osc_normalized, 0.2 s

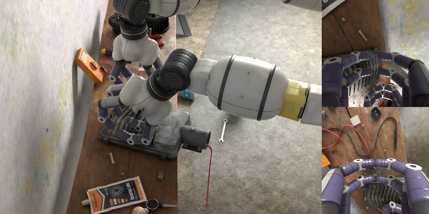R 1041 -305 32, -3 2 -100, -79 61 3, 0, tips 29 -13 209, 29 11 209, -29 16 211, -29 -16 211. L 1159 -136 63, 46 -37 -81, 63 -50 59, 18, tips 29 22 211, 29 -22 211, -29 -21 210, -29 22 211. Camera 1302 827 1035, -21 -70 -68, -95 30 -2

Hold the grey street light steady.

[0.067, -0.052, -0.037, 0.000, 0.000, 0.000, 1.00, 0.000, 0.016, -0.007, 0.000, -0.021, -0.009, 0.000, -0.022, -0.010, 0.000, 0.019, -0.010, 0.000, 0.000, 0.000, 0.000, 0.000, 0.000, 0.82, 0.000, 0.000, 0.000, 0.000, 0.000, 0.000, 0.000, 0.000, 0.000, 0.000, 0.000, 0.000]
